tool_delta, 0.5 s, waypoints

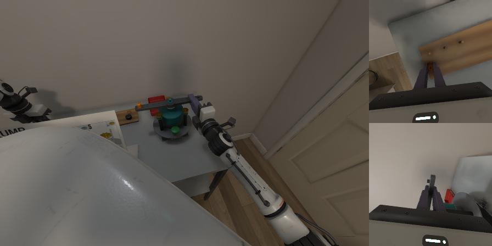R 31 345 460, -33 0 94, 0 100 0, 13. L -671 504 401, -1 100 9, 99 0 11, 17. Base. Head 35 48. Camera 1366, 0 74 67, 100 0 0

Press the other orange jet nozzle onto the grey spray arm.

R500500500500500500487 L501516485500500504490 B500500500 E500500
